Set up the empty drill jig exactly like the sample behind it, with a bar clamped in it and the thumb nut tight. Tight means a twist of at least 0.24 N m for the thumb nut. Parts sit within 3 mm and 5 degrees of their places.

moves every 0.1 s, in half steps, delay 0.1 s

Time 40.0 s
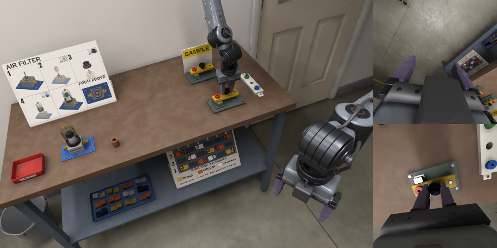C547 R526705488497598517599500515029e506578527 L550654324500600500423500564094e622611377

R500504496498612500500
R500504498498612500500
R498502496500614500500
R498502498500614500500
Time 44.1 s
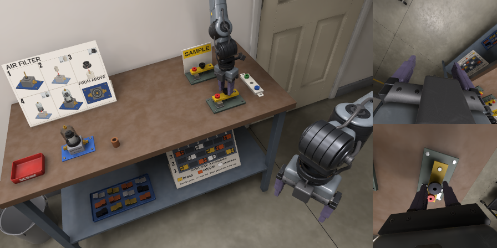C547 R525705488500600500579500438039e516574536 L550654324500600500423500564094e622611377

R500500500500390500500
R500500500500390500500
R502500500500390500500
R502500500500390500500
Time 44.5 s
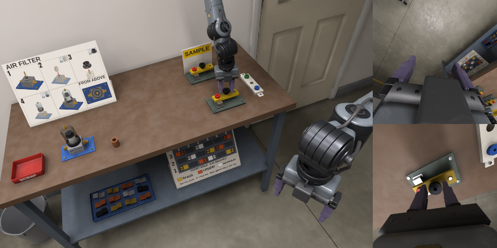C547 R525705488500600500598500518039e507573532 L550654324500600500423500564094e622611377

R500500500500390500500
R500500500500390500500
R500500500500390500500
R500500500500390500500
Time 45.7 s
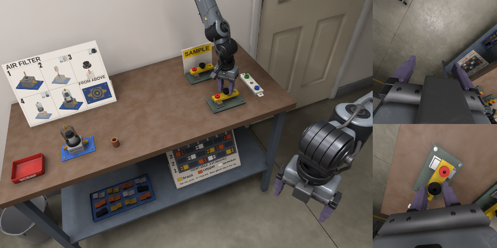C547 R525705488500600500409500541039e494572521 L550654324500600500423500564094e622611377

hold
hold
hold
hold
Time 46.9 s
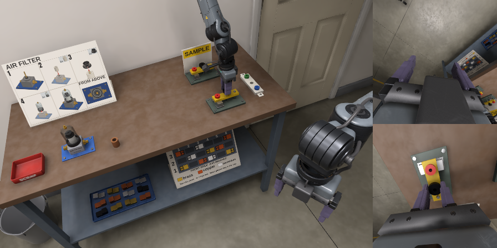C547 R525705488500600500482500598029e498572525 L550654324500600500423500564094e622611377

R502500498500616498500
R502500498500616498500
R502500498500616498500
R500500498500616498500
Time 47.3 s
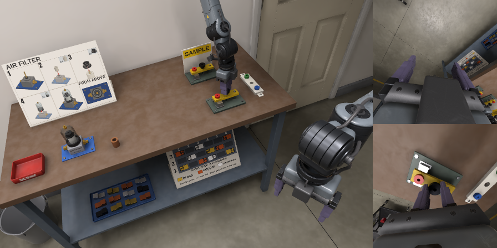C547 R525705488500600500565500576029e503573529 L550654324500600500423500564094e622611377

R500500496500616498500
R500500496500616500500
R500500496498618500500e531504515
R500500496498616500500
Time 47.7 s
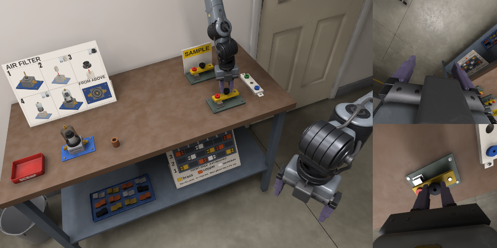C547 R526705488500600501600500497029e509573533 L550654324500600500423500564094e622611377

R498500496498616500500
R498500496498616500500
R498500496498616500500
R496500498498616500500
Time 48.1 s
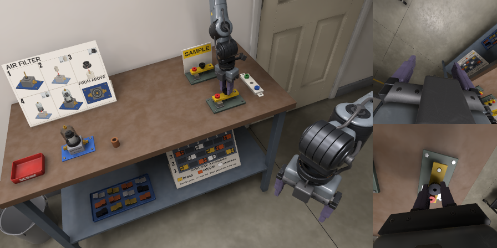C547 R526705488500600501561500421029e519575537 L550654324500600500423500564094e622611377

R496500498498616500500
R496500498498618500500
R496500498500618500500e588518501
R496500500500616500500
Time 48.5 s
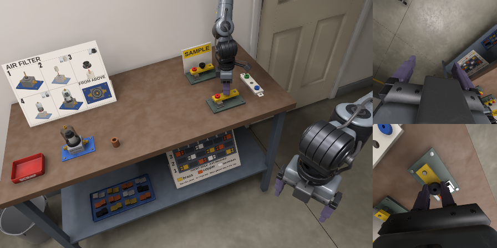C547 R526705488501600500476501403029e537578540 L550654324500600500423500564094e622611377

R496500500500616502500
R494500500500616502500e600522472
R496500502500614502500
R496500502500614502500e596526450
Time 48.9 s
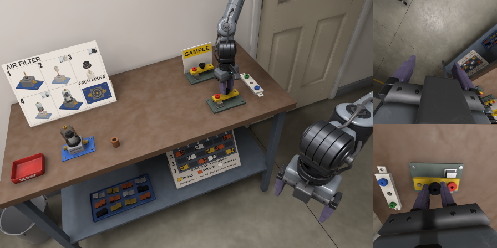C547 R526705487501600500409501458029e558583536 L550654323500600500423500564094e622611377

R496500502500590502500
R496500504500542502500
R498500504500510500500
hold
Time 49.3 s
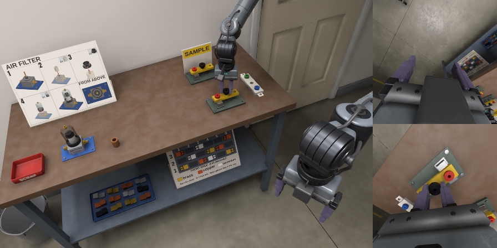C547 R526705487501600500402501519029e574587528 L550654323500600500423500564094e622611377

hold
hold
R498500504500498502510
hold
hold
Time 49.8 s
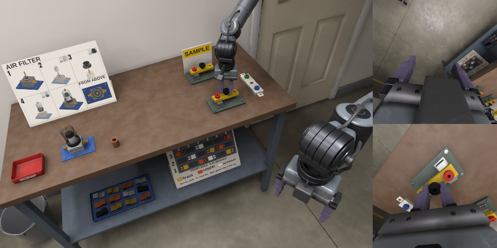C547 R526705487500600500402500520029e574587527 L550654323500600500423500564094e622611377

hold
hold
R500500500
R502500496500474500500e500502498
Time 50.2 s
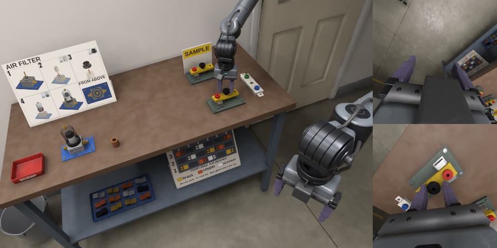C547 R525705488500600500402500519039e574586528 L550654324500600500423500564094e622611377

R500500498500430500500e500502498
R500500498500400500500
R500500500500390500500
R498500502500388500500
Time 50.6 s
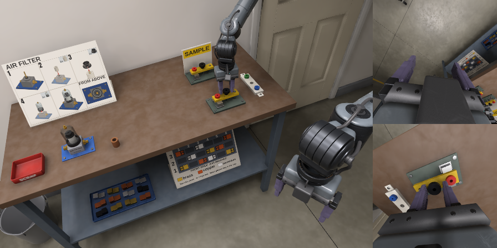C547 R526705487500600500403500474039e571586530 L550654323500600500423500564094e622611377

R502500498500390500500
R502500498500390500500e400476530
R500500500500390500500
R498500500500390500500
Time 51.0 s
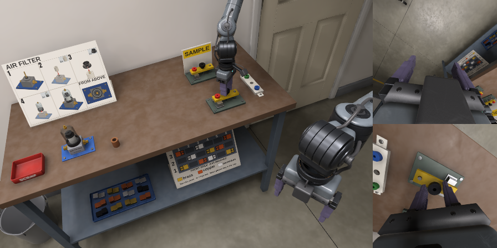C547 R526705487500600500456500410039e550581538 L550654324500600500423500564094e622611377

R502500500500392500500
R502498498500392500500e411484495
R502498500500390500500
R500500500500390500500
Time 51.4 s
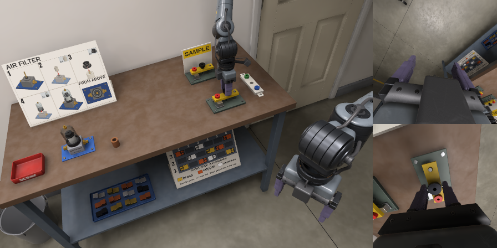C547 R526705487500600500538500407039e530576539 L550654324500600500423500564094e622611377

R502500500500390500500
R500500498500390500500
R500500500500390500500e458496483
R500500500500390500500
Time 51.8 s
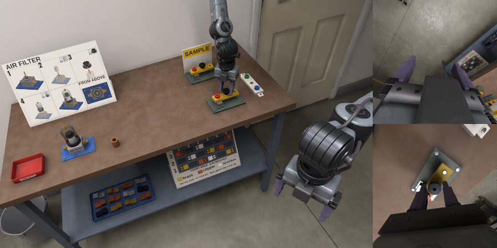C547 R526705487500600500594500467039e516574536 L550654324500600500423500564094e622611377

R502500500500390500500
R500500498500390500500
R502500500500392500500
R500500500500390500500
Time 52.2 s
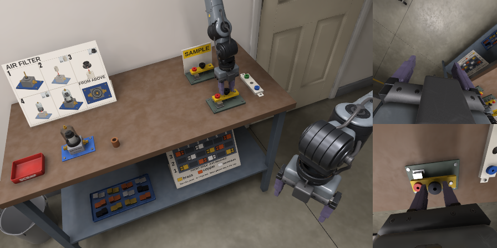C547 R526705487500600500587500549039e508573532 L550654324500600500423500564094e622611377

R500500500500390500500
R500500500500390500500
R502500500500390500500
R500500500500390502500
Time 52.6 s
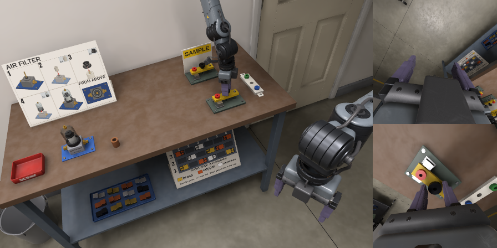C547 R526705488501600500521500598039e502573528 L550654324500600500423500564094e622611377

R500500500500390502500
R500500500500416500461
R500500498500460500500
hold
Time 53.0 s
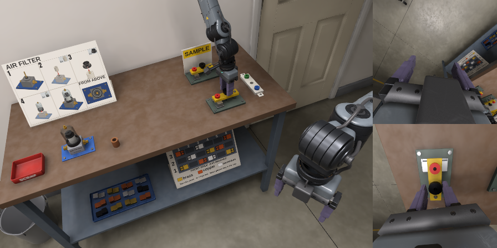C547 R526705487500600500448500585039e498572525 L550654324500600500423500564094e622611377

hold
hold
hold
R502500498498526498500
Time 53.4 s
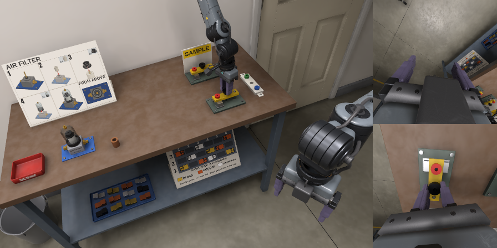C547 R526705488499600501444499583029e498573524 L550654324500600500423500564094e622611377

R502500498498570498500
R502500498500600498500
R502500498500610498500
R502500498498612500500
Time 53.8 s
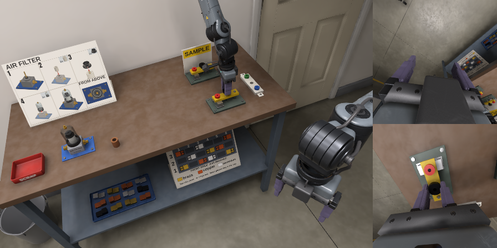C547 R526705488500600501486499599029e500573526 L550654324500600500423500564094e622611377

R502500498498612500500
R502500498498610498500
R502500498498610498500
R502500498498610500500
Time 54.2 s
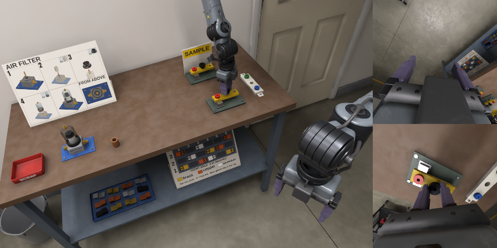C547 R526705488500600501565500576029e505573530 L550654324500600500423500564094e622611377

R502500498498612500500
R502500498498612500500
R502500498498610500500
R502500498498610500500
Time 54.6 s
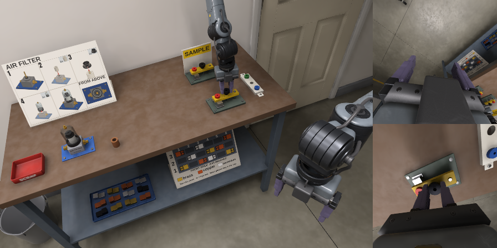C547 R526705488500600501600500501029e512574534 L550654324500600500423500564094e622611377

R502500498498610500500
R500500498500610500500
R500500498500610500500
R500500498500610500500
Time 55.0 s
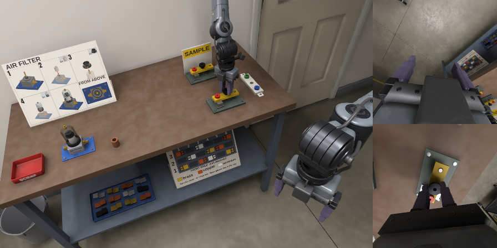C547 R526705488500600500568500426029e524576538 L550654324500600500423500564094e622611377

R500500498500610500500
R500500498500610500500
R500500498500610502500
R500500498500610502500e599522480
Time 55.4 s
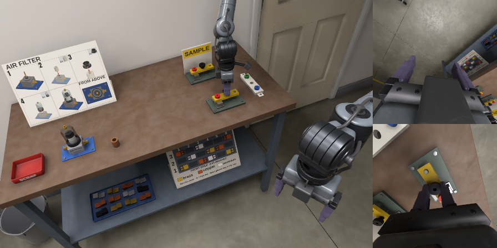C547 R526705488501600500490500401029e543579539 L550654324500600500423500564094e622611377

R498500498500610500500
R498500500500610500500e597524460
R498500500500612500500
R498500500500610500500e589524440
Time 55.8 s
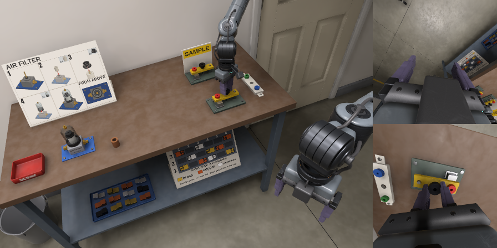C547 R526705487500600500419500442029e565584533 L550654323500600500423500564094e622611377

R498500500500610502500
R500500502500584500500
R500500502500540500500e524508474
hold
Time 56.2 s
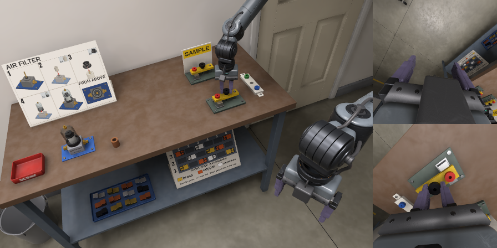C547 R526705487500600500401500515029e583590519 L550654323500600500423500564094e622611377

hold
hold
R500500502500498500510
hold
hold
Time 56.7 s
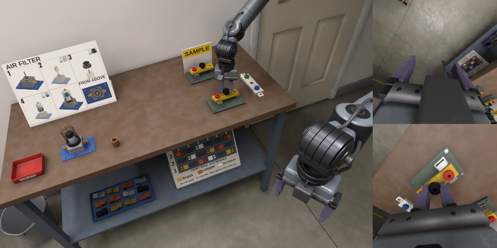C547 R526705487500600500402500519029e583590519 L550654323500600500423500564094e622611377

hold
hold
hold
R500498498500476500500e504500496
R500498498500430500500e485494517
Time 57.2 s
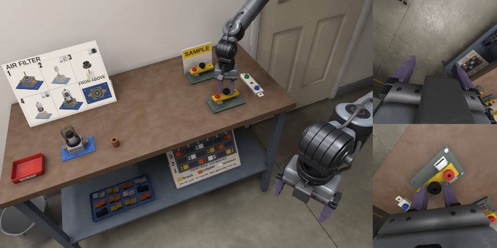C547 R526706488500600500402500519039e583590519 L550654324500600500423500564094e622611377

R498500498500398500500
R496500502500388502500
R500500500500388500500e411474566
R504500498500390500500
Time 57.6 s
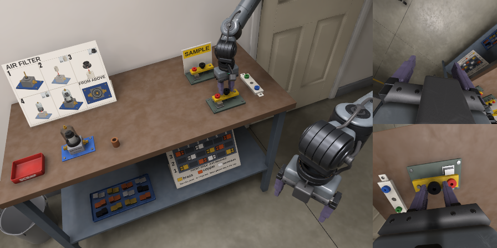C547 R525705488500600500412500453039e573587528 L550654324500600500423500564094e622611377

R500500500500390500500
R502500500500390498500e399476535
R500500498500390498500
R498500500500388500500
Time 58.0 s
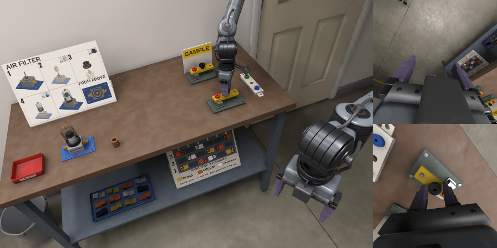C547 R526705487500600500478500403039e552581538 L550654324500600500423500564094e622611377

R502500500500388500500
R500500498500390500500
R500500498500390500500
R500500500500390500500
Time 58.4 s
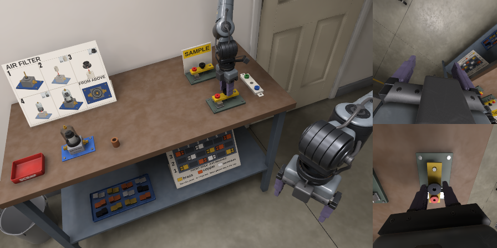C547 R526705487500600500559500419039e532577539 L550654324500600500423500564094e622611377

R500500500500390500500
R500500500500388500500
R500500500500388500500
R500500500500390500500
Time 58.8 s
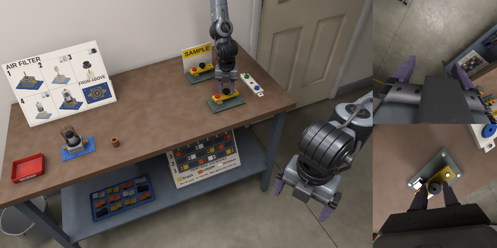C547 R526706487500600500600500492039e517575536 L550654324500600500423500564094e622611377

R502500500500390500500
R502500500500388500500
R500498500500388500500
R500498500500388500500
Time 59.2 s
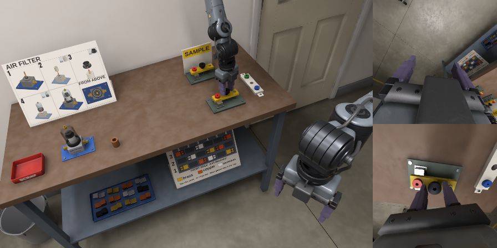C547 R526706487500600500572500570039e507574531 L550654324500600500423500564094e622611377

R500500500500414500461
R500500500500460500500
hold
hold
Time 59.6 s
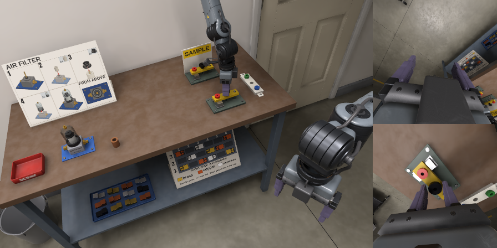C547 R526705487500600500519500598039e503573528 L550654324500600500423500564094e622611377

hold
hold
R500500498500526500500
R500500498500572500500
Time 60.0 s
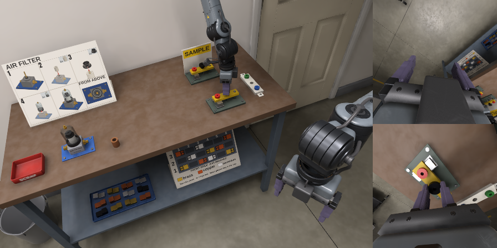C547 R526705488500600500519500598029e503573528 L550654324500600500423500564094e622611377

R500502498500602500500
R500502498500610500500
R500502498500612500500e542506523
R500500498500612500500
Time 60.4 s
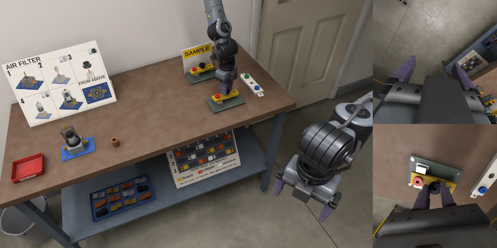C547 R526705488500600500576500565029e508573532 L550654324500600500423500564094e622611377

R500500498500612500500
R500500498500612500500
R500500498500612500500
R502500500500612500500
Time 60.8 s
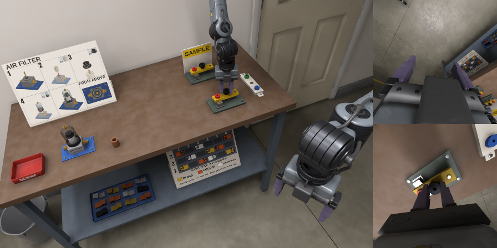C547 R526705487500600500599500485029e518575536 L550654324500600500423500564094e622611377

R502500500498612500500
R502500498498610500500
R502500498498612500500
R502500498498612500500
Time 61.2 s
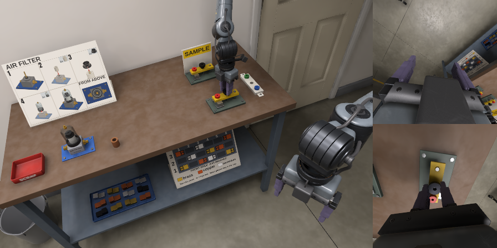C547 R526705488500600500553500415029e534578539 L550654324500600500423500564094e622611377

R502500498498612500500
R502500498498612500500e596522476
R500500498498610500500
R500500498498610500500
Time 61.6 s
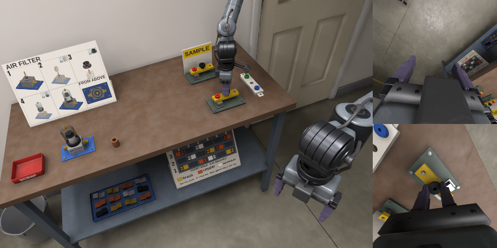C547 R526705488500600501470501405029e556582537 L550654324500600500423500564094e622611377

R500500498498612500500e594526444
R500500498498612500500
R500500498498612500500
R500500500500610502500e574524420
